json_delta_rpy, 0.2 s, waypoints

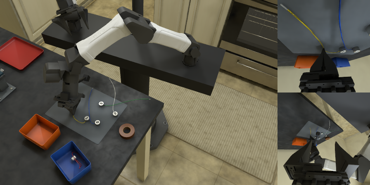R 213 -153 204, 37 51 -78, -56 79 26, 75. L 480 -54 17, 55 9 -83, -16 99 -1, 0. Camera 894 413 876, -56 -25 -79, -40 92 0

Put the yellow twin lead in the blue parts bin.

{"right": {"position": {"x": 0.0, "y": 0.0, "z": -0.1}}, "left": {"position": {"x": 1.3, "y": 8.1, "z": 9.9}, "rotation": {"roll": -0.6, "pitch": 0.5, "yaw": -0.3}}}
